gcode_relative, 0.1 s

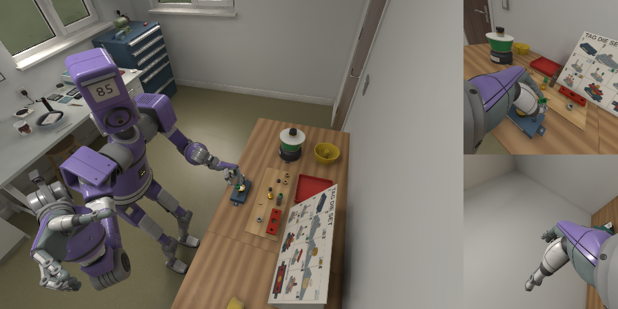R 409 -428 629, 97 20 16, 19 -98 8, 96, tips 15 -12 123, 21 106 124, 4 106 125, -13 107 122. L 470 113 116, 54 -48 -69, -67 -75 0, 6, tips 15 -32 124, 16 -63 125, 7 -44 65, -10 -42 58. Base. Camera 728 -493 1009, -28 63 -72, 94 34 -7

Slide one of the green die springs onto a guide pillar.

T2 G91 G1 X0.0 Y0.0 Z0.0 A0.0 B0.0 C0.0 S0.0
